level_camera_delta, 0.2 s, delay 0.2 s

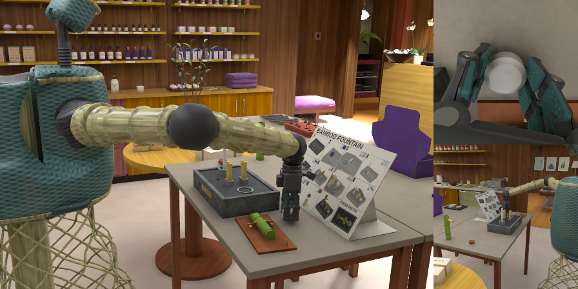R 251 577 1282, 0 100 0, -4 0 -100, 46. Base. Camera 606, 0 26 97, 100 0 0

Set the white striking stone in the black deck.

R491436507500523500496
